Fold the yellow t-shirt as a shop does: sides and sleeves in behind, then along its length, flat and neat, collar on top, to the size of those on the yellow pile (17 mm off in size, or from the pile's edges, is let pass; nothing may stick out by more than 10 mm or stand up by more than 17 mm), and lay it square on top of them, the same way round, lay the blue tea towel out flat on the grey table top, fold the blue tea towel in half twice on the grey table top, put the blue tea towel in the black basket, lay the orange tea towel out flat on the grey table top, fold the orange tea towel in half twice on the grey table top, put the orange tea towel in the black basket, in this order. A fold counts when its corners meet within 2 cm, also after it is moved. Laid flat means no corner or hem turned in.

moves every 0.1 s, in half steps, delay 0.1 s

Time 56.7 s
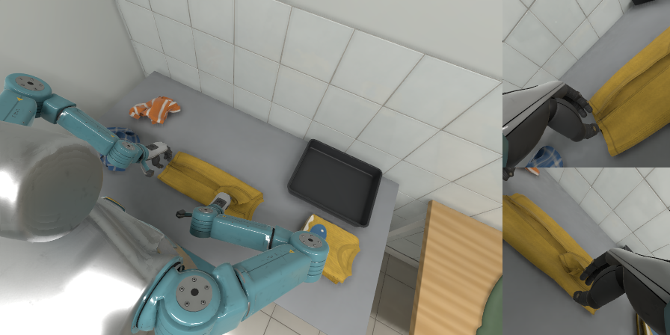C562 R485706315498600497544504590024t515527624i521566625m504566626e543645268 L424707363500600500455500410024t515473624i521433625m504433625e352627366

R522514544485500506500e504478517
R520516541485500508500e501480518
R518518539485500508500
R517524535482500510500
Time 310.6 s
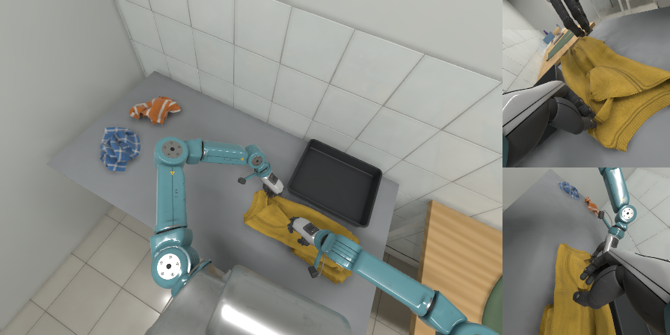C562 R550698292500600500444500583026t515526624i521567626m504568625e618635226 L534721337500600500411500546000t515462625i522451625m504452624e448650336

R437516527500472500500
R437520527502472500500
R437522529502472500500
R441526528500472500500
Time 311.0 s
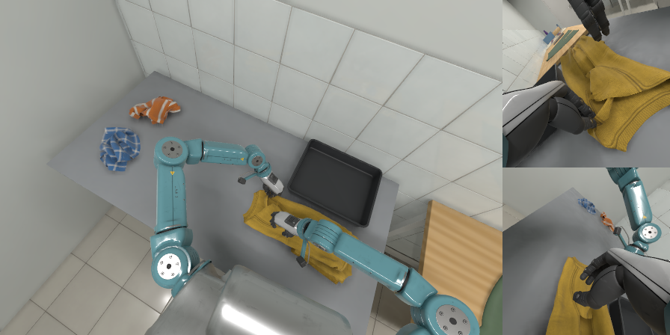C562 R536702298500600500428500569026t515526624i521567626m504568625e610640238 L534721337500600500411500546000t515462625i522451625m504452624e448650336

R446530526500474500500
R454536524502476500500e460534537
R461542518502480500500
R470546514500486500500
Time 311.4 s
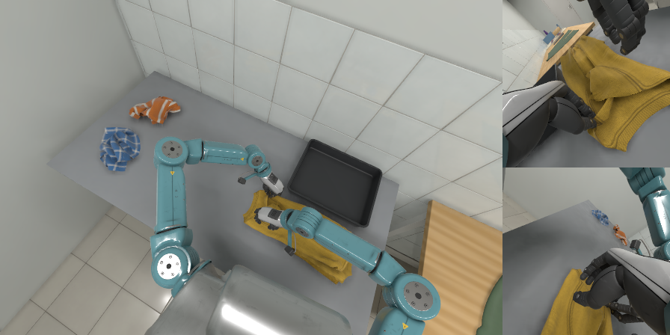C562 R525708303500600500415500553026t515526624i521567626m504568625e601648248 L534721338500600500411500546000t515462625i522451625m504452624e448650336

R478546511500490500500e479548517
R489534508e489544508
R493518505500498500500e495532503
R498508502
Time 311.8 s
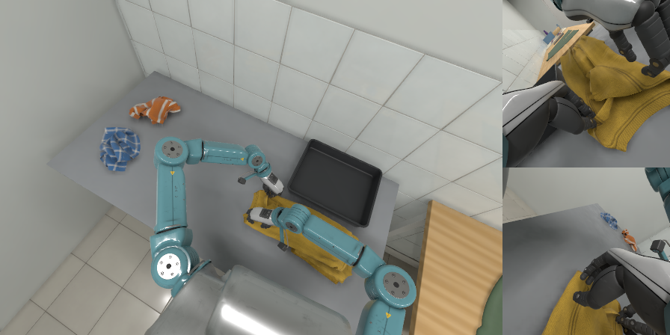C562 R520717306500600500411500546026t515526624i521567626m504568625e596657251 L534721338500600500411500546000t515462625i522451625m504452624e448650336

R500504500
hold
hold
R500502500
R500506502e500516498
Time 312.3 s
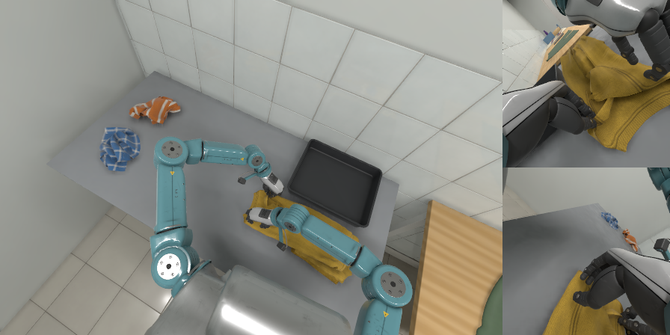C562 R519718306500600500411500546026t515526624i521567626m504568625e596659252 L534721337500600500411500546000t515462625i522451625m504452624e448650336

R498512502e500526498
R498514502e498526498
R498514502502498500500e498524500
R496512501e498522500
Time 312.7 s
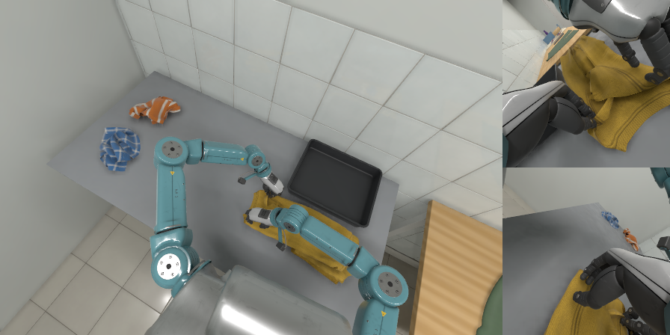C562 R519720306500600500411500546026t515526624i521567626m504568625e596663251 L534721337500600500411500546000t515462625i522451625m504452624e448650336

R498512502e498522500
R498508502e496518497
R500506500
R500502500
